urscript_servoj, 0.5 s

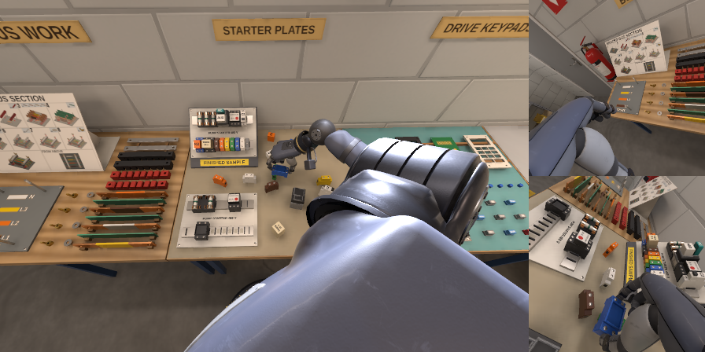R joints -26 41 18 110 66 -60 -39, 370 -389 97, 0 0 -100, 84 55 0, 35, tips 16 13 124, 15 80 125, 7 45 63, -10 43 56, -22 42 51. L joints 43 60 -11 118 62 -101 30, 494 359 431, 0 0 -100, -100 0 0, 96, tips 15 12 123, 21 -106 124, 4 -106 125, -13 -107 122, -28 -104 102. Torso joints 910. Base. Head -44 57. Camera 100 -48 728, 39 -37 -84, -69 -72 0
servoj([-0.4491, 0.7227, 0.3104, 1.9174, 1.1577, -1.0536, -0.6735]) # right
rq_move(162) # right
set_thumb([0.016, 0.013, 0.124]) # right
set_index([0.015, 0.080, 0.125]) # right
set_middle([0.007, 0.045, 0.063]) # right
set_ring([-0.010, 0.043, 0.056]) # right
set_little([-0.022, 0.042, 0.051]) # right
servoj([0.7535, 1.0484, -0.1836, 2.0550, 1.0808, -1.7582, 0.5165]) # left
rq_move(0) # left
set_thumb([0.015, 0.012, 0.123]) # left
set_index([0.021, -0.106, 0.124]) # left
set_middle([0.004, -0.106, 0.125]) # left
set_ring([-0.013, -0.107, 0.122]) # left
set_little([-0.028, -0.104, 0.102]) # left
set_torso([0.910])
set_base([0.000, 0.000, 0.0000])
set_head([-0.7679, 1.0034])

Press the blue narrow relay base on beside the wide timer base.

servoj([-0.2619, 0.7724, 0.0756, 1.9267, 1.2344, -1.1598, -0.8532]) # right
rq_move(203) # right
set_thumb([0.016, 0.031, 0.121]) # right
set_index([0.017, 0.061, 0.122]) # right
set_ring([-0.011, 0.043, 0.056]) # right
servoj([0.7515, 1.0488, -0.1830, 2.0552, 1.0806, -1.7568, 0.5164]) # left
set_base([0.000, 0.000, -0.0003])
